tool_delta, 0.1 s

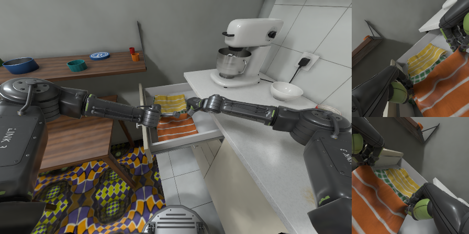R 79 473 511, -12 96 24, -45 -26 85, 0, tips 15 38 125, 22 51 126, 2 52 126, -13 46 122, -28 49 110. L -96 475 463, -3 97 26, 10 26 -96, 0, tips 14 -41 124, 20 -53 126, 5 -52 125, -12 -47 122, -28 -49 109. Base. Head 0 45. Camera 1337, 0 71 70, 100 0 0

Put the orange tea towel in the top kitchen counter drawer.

R499500500t504537482i496479490m502489494r500500500l500500500 L501500500500500500501t505468484i499519491m500508496r500500500l500500500 B505501500
